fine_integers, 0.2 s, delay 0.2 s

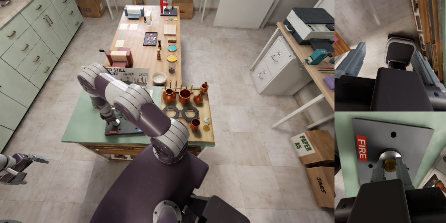R 490 -190 62, 1 0 -100, 83 -56 1, 25. L 523 217 198, 0 0 -100, 0 -100 0, 94. Base. Head -55 60. Camera -19 -54 875, 28 -41 -86, -82 -57 0
48967,-18988,6150,27673,14797,67,2450,52290,21712,19804,-31413,1,29,9400,0,0,0,-9680,10438

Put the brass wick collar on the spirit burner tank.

49010,-19065,5956,31353,2109,138,0,52328,21696,19798,-31399,1,30,9400,17,7,4,-9677,10437
